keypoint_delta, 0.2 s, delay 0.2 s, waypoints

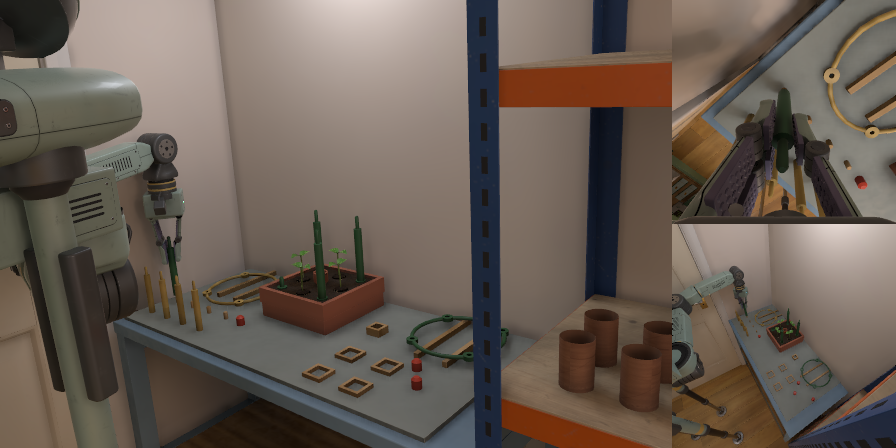R -412 414 1413, 0 100 -1, 99 0 13, 15. Base. Camera 543, -2 25 97, 100 7 0

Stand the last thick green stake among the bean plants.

R536447484504500503496500496 B500500500
